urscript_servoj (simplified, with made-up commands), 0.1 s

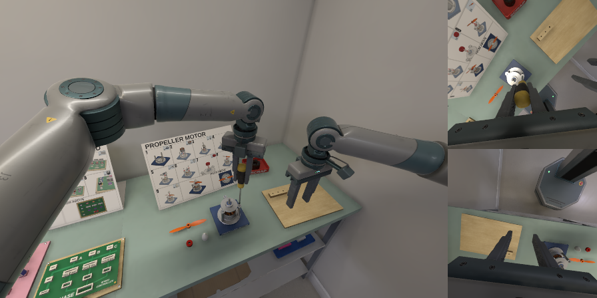R joints 79 66 -75 128 89 -97 52, 468 -343 188, 0 0 -100, -17 99 0, 56. L joints 105 -7 -102 78 -72 80 49, 564 -171 234, 0 0 -100, -54 -84 0, 29. Torso joints 774. Base. Camera 143 -21 667, 80 -17 -57, -20 -98 0
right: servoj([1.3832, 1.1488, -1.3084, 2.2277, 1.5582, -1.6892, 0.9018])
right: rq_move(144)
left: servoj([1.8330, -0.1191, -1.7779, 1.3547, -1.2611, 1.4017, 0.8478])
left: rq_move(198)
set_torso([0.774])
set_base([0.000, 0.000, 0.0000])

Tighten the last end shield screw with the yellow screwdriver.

left: servoj([1.8750, -0.1276, -1.8368, 1.3550, -1.2001, 1.3495, 1.5171])
left: rq_move(218)
set_base([0.000, 0.000, 0.0001])
